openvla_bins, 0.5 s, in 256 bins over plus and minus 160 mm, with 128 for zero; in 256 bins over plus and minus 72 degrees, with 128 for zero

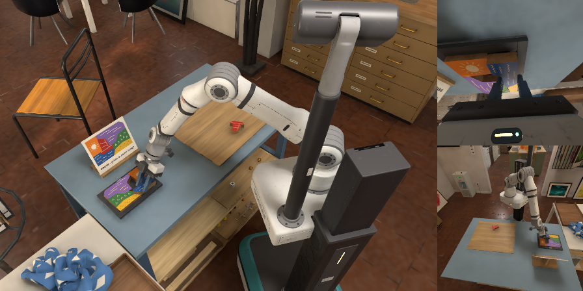R -302 159 1331, -37 87 33, 75 49 -45, 30. Base. Camera 1138, 0 -67 -74

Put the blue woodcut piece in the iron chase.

131 134 135 128 128 128 47 128 128 128
